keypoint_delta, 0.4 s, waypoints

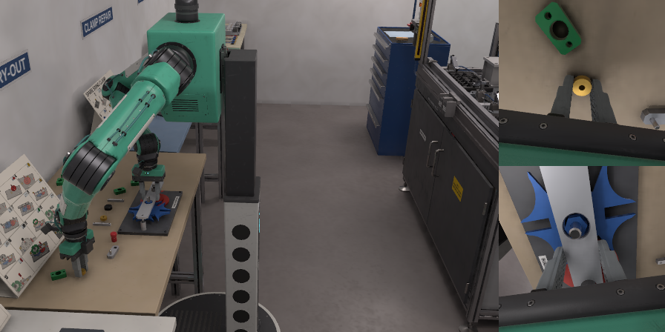R -355 936 1704, 0 100 -1, -100 0 6, 41. L -510 993 1333, 0 100 0, 31 0 95, 22. Base. Camera 1009, 0 43 90, 100 -1 0

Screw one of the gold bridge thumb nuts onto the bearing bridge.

R500502499490501503510500502 L500501501493500477507500519 B501500500
